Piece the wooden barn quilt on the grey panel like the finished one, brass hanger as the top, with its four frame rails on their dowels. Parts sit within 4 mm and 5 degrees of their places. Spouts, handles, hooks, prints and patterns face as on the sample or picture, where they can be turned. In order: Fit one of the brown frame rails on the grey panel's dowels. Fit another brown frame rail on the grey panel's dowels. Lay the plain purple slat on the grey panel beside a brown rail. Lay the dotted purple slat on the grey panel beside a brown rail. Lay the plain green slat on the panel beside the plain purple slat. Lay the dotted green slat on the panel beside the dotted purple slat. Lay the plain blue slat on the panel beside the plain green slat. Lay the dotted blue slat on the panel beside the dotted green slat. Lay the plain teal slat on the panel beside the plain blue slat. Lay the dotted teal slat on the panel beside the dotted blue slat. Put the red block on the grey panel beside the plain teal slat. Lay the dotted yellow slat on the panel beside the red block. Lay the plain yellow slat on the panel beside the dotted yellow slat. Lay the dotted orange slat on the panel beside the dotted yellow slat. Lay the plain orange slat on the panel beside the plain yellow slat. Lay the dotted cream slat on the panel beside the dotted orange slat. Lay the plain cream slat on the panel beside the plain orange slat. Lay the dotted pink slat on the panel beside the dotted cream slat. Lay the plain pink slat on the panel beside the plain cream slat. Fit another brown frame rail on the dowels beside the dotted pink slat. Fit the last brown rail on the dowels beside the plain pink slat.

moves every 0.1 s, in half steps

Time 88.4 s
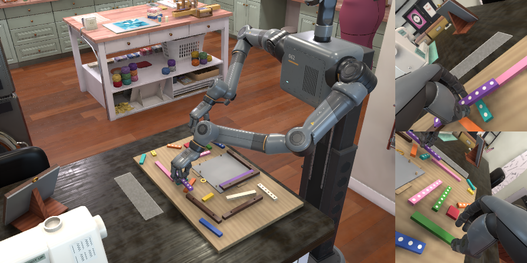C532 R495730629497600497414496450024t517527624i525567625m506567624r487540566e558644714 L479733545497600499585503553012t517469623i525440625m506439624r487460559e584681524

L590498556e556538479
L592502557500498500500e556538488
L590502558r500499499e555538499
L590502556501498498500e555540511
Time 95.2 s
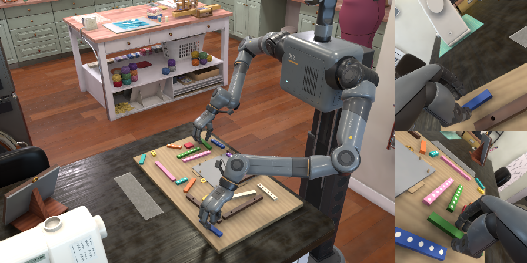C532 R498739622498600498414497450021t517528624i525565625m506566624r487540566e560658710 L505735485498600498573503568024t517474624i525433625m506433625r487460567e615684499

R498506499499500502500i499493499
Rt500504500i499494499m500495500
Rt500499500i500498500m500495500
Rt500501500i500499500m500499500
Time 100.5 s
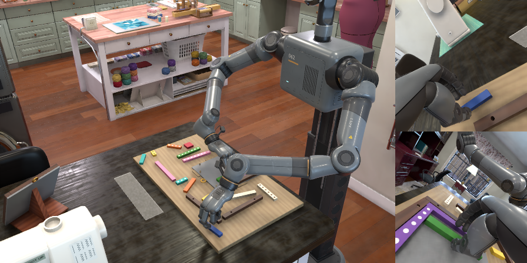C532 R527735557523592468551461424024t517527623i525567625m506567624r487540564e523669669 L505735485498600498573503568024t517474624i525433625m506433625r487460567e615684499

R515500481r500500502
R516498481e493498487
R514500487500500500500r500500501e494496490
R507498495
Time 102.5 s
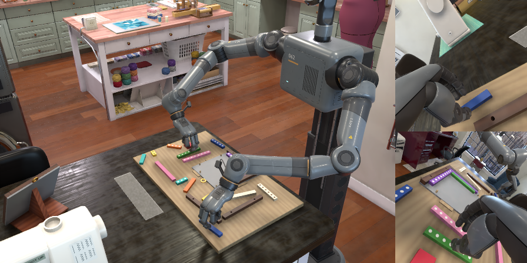C532 R483732598504600495557494418024t517527623i525567625m506567624r487540567e520651679 L505735485498600498573503568024t517474624i525433625m506433625r487460567e615684499

R482510518
hold
hold
hold
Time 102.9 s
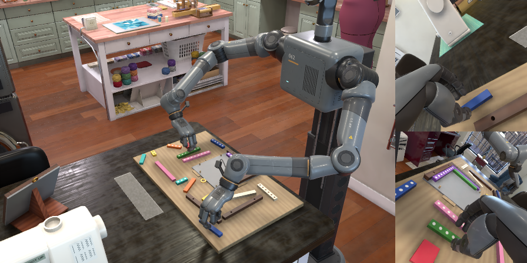C532 R482732600503600497558496418024t517527623i525567625m506567624r487540567e519652678 L505735485498600498573503568024t517474624i525433625m506433625r487460567e615684499

R501514498
R501528498502500501500
R501530498
R500522500t500502500i500497500m500497500
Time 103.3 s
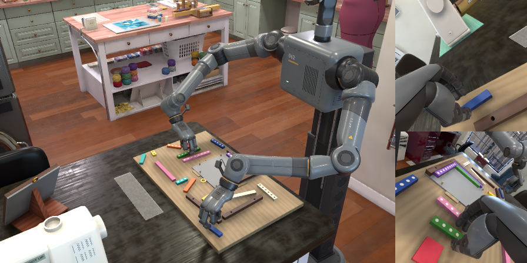C532 R482738599502600497558497418024t517527623i525567625m506567624r487540567e519654677 L505735485498600498573503568024t517474624i525433625m506433625r487460567e615684499

R502514501t500505500i499495500m500495500
R502506501i499494500
Rt500504500i499494500m500495500
Rt500504500i500495500m500495500
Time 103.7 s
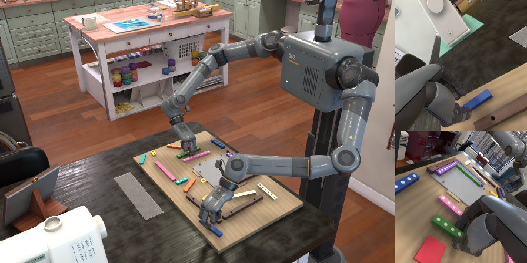C532 R482739600502600498558497418015t517530624i525561625m506561625r487540567e519655676 L505735485498600498573503568024t517474624i525433625m506433625r487460567e615684499

Rt500503499i500499499m500499499
R498498499t501507498i500498499m500499499r500500498
R498486499t501511497i500496498m500497498r500500497
R500472500500502500500
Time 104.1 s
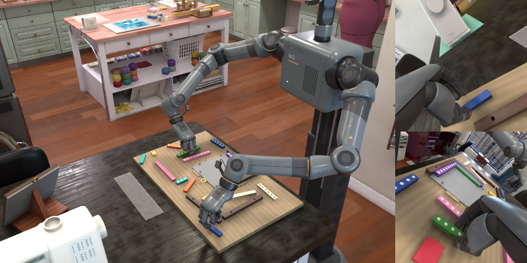C532 R482737599502600498557497418013t517532623i525561625m506561624r487540564e519654677 L505735485498600498573503568024t517474624i525433625m506433625r487460567e615684499

R508468497500512500500t501510497i499494498m500495498r500500497e500474518
R518472491498522499500r500500497
R528480485498530499500r500500497
R535490480500534500500r500500497
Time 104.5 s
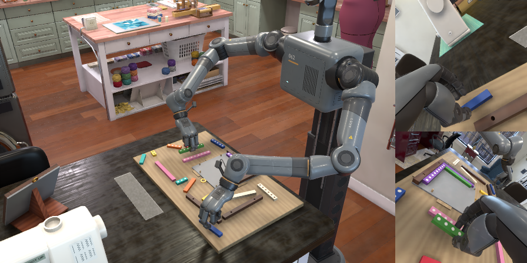C532 R485732598502600497545496411013t517532623i525561625m506561624r487540561e521649682 L505735485498600498573503568024t517474624i525433625m506433625r487460567e615684499

R539498477500536500500
R541500478500538500500r500501497
R541500478500538500500
R541500478500536500500
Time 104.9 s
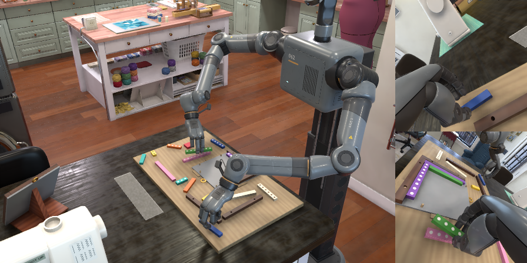C532 R495732592501600498515497401013t517532623i525561625m506561624r487541558e524645688 L505735485498600498573503568024t517474624i525433625m506433625r487460567e615684499

R539500477500536500500r500501499
R541500478500538500500
R541500478497536501500
R541500476497536501500
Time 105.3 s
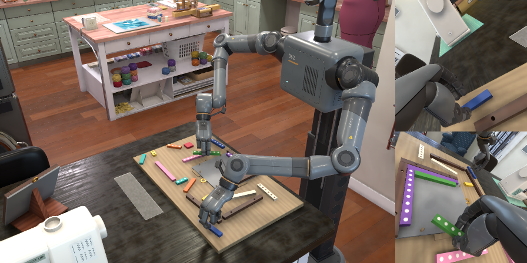C532 R503732588500600497488497401012t517532623i525561625m506561624r487542557e527647691 L505735485498600498573503568024t517474624i525433625m506433625r487460567e615684499

R540500475500538500500
R538500479500538500500
R536500478499538502500
R539500477499538502500e536566496
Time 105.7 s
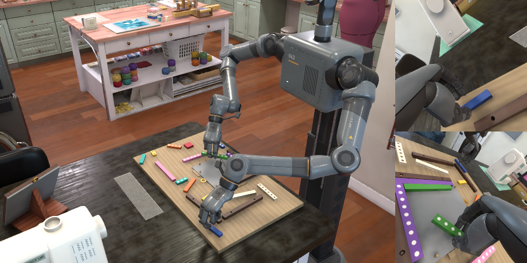C532 R512733583500600497461497408012t517532623i525561625m506561624r487542557e535661693 L505735485498600498573503568024t517474624i525433625m506433625r487460567e615684499

R539500477499538502500
R539500477501536503500
R539500477502536501500
R539500477500536500500
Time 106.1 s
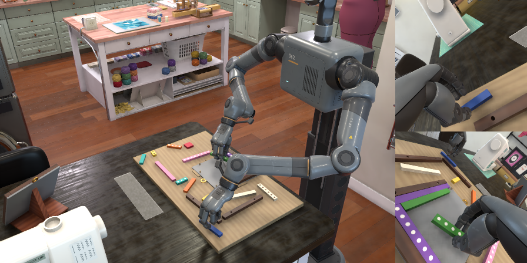C532 R520732578498600498437497423012t517532623i525561625m506561624r487542557e542676689 L505735485498600498573503568024t517474624i525433625m506433625r487460567e615684499

R539502477500536500500
R538504479500536500500
R530504482500532500500e528546463
R523506487500526500500e521532468
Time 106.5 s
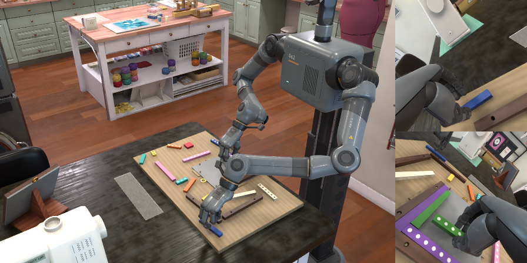C532 R527733573498600498419497441012t517532623i525561625m506561624r487542557e550688681 L505735485498600498573503568024t517474624i525433625m506433625r487460567e615684499

R510504494502514501500
hold
R500502500500500500500
hold
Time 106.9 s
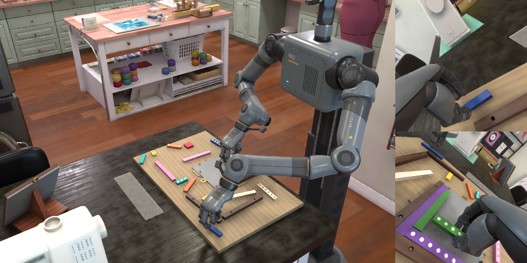C532 R528734573498600498417497444012t517532623i525561625m506561624r487542557e551690679 L505735485498600498573503568024t517474624i525433625m506433625r487460567e615684499

L500502500
R500508500 L499512502
R499516502499500502500t501507499i500495499m500496499r500501500 L497524501
R500520500t500502500i500498500m500499500r500501500 L497526501
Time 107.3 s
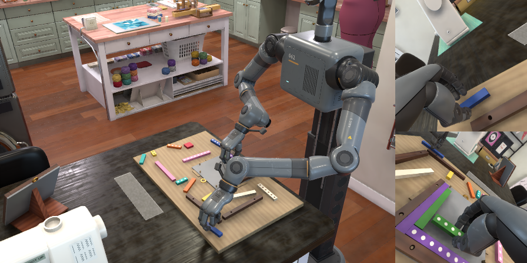C532 R528736573497600498417496444013t517531623i525561625m506561624r486543557e552690679 L504738485498600498573503568024t517474624i525433625m506433625r487460567e614685500

R501516498t500499500i500501500m500501500r500499500 L500522500t500497500i500504500m500503500
R501510498i500502500m500502500r500499500 L499514502t500495500i499507500m500505500
R501506498t500499500i500502500m500502500 L500508500m500505500
Rt500498500i500503500m500503500 Lt500496500i499506499m500505500
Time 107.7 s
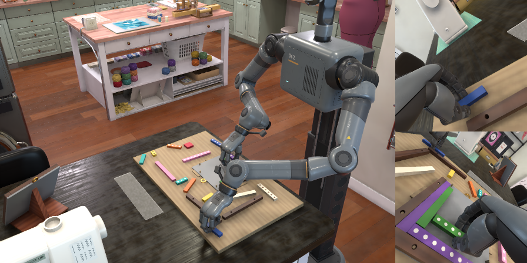C532 R528738572497600498417496444017t516530623i525563625m506563625r487542557e553691679 L504741485498600498573503568015t517470624i525439625m506438625r487460567e614685501

R500500500501498498500t500497500i500503500m500503500 Lt500501500i500503499m500503500
R498498499508500488500t501496500 Lt500496499i500504499m500501499
R495496497514500478500t501496500 L500498500t501491497i500505498m500502498r500500497
R496494495518500473500t500499500i500502500m500501500r500499502 L500486500t501488497i500505498m500503498
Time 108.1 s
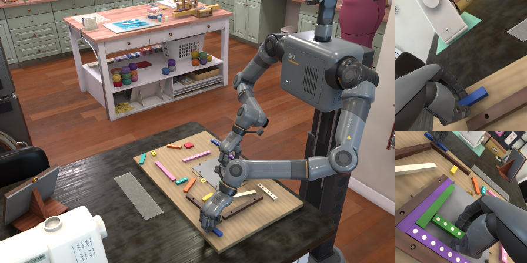C532 R528738573508600505418509444023t517526623i525566625m506566625r487542557e550691676 L504741485498600498573503568013t516469623i525440625m506439624r487460565e614685501

R496494495519500472500r500499505 L502472501500502500500r500500497
R496494495519500472500m500501500r500499507 L503468511500510500500i499506499m500504499r500500497
R499494497517500475500 L506472523500520500500r500500497
R508496506512500486500r500500504e485498485 L511480540500530500500i499507498r500500497
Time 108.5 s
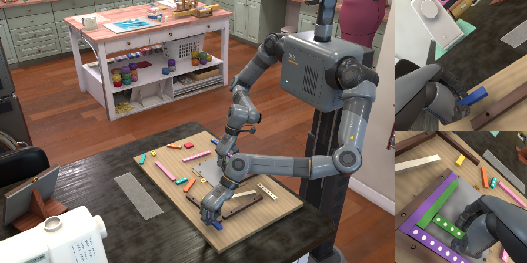C532 R528736572527595518422532447024t517527623i525567625m506567625r487540564e545691668 L505734488497600498580503560013t516469623i525440625m506439624r487460561e616684499

R517498511r500500503 L514490555500536500500e527492482
R522498514 L516496560500536500500t502490497m500504498r500499497e524490483
R522498514 L516498560500536500500
R516500508 L516500560501538498500
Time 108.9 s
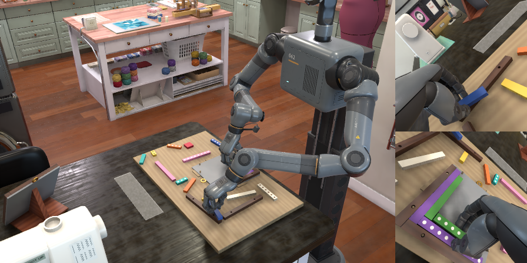C532 R533736575527595518422533447024t517527623i525567625m506567625r487540566e546691670 L509734501497600499593503536013t517469623i525440625m506439624r487459558e622683496

R507498504 L514500559501538498500r500499498
R496486495 L514500559502536501500
R485474494 L514502559502536501500
R481474510495498504500 L515500557501536498500
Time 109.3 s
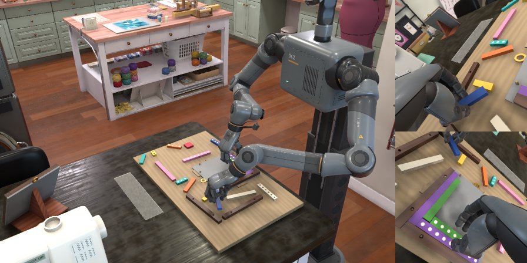C532 R531732575527595518422532447024t517527623i525567625m506567625r487540566e545691670 L512734514497600500600503509013t517469623i525440625m506439624r487458556e625681494

R482482538491496509500 L514498559501536498500
R476490573488496514500 L515498562500536500500
R470494597486496518500 L515498562500536500500
R465496606486494518500 L516498560500536500500
